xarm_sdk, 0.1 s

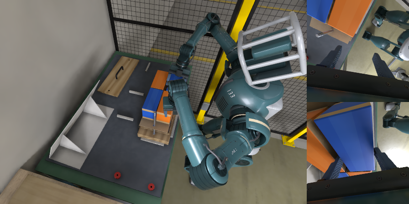R 388 -62 237, 13 34 -93, -99 0 -13, 78. L 341 176 296, -5 -12 -99, -96 -26 8, 78. Base. Camera 323 648 985, 16 -59 -79, -96 -28 1
right.set_servo_cartesian([387.7, -61.8, 236.7, -171.9, 19.7, -87.3])
right.set_gripper_position(600)
left.set_servo_cartesian([340.7, 176.4, 296.5, 175.2, -5.9, -74.1])
left.set_gripper_position(601)
base.move(0.0, 0.0, 0.0)

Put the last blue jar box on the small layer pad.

right.set_servo_cartesian([387.5, -61.8, 237.2, -171.9, 19.6, -87.3])
left.set_servo_cartesian([340.6, 176.4, 296.5, 175.2, -5.9, -74.1])
